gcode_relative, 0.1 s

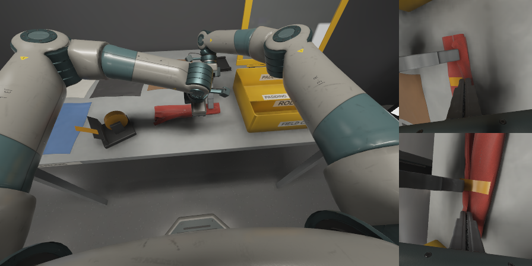R 621 -106 884, -64 0 -77, 77 -1 -64, 2. L 594 -41 894, 44 0 -90, -90 0 -44, 1. Base. Head -6 54. Camera 129 -7 1378, 58 -6 -82, -10 -100 0

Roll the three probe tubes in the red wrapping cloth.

T1 G91 G1 X0.0 Y0.0 Z0.0 A0.0 B0.0 C0.0 S0.0
T2 G91 G1 X0.1 Y-0.2 Z-2.9 A0.2 B1.9 C0.0 S0.0
